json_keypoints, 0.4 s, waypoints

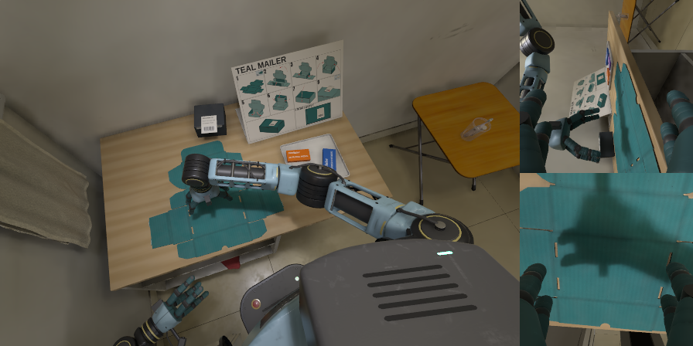R 488 90 895, 2 4 -100, -13 -99 -4, 112, tips 19 -66 131, 19 66 131, -19 66 131, -19 -66 131. L 261 229 884, 26 -96 -10, -3 10 -99, 112, tips 19 66 131, 19 -66 131, -19 -66 131, -19 66 131. Base. Camera 152 75 1701, 38 -20 -90, -48 -87 -1
{"right": {"points": [485.5, 85.1, 1014.6, 496.6, 155.0, 897.4, 479.5, 24.5, 892.0], "thumb": [18.6, -66.0, 131.1], "index": [18.6, 65.9, 131.1], "middle": [-18.6, 65.9, 131.1], "ring": [-18.6, -65.9, 131.1]}, "left": {"points": [230.6, 344.0, 896.0, 259.6, 235.2, 818.2, 263.2, 222.1, 949.2], "thumb": [18.6, 66.1, 131.1], "index": [18.6, -66.0, 131.1], "middle": [-18.6, -66.0, 131.1], "ring": [-18.6, 66.1, 131.1]}, "base": [0.0, 0.0, 0.000]}

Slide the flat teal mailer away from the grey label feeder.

{"right": {"points": [486.3, 87.5, 1017.2, 499.9, 152.1, 897.2, 471.9, 23.4, 897.2], "thumb": [18.6, -65.8, 131.2], "index": [18.6, 65.7, 131.2], "middle": [-18.6, 65.7, 131.2], "ring": [-18.6, -65.7, 131.2]}, "left": {"points": [230.7, 343.9, 895.9, 259.8, 235.0, 818.1, 263.1, 222.0, 949.1], "index": [18.6, -66.1, 131.0], "middle": [-18.6, -66.1, 131.0]}, "base": [0.0, 0.1, 0.000]}
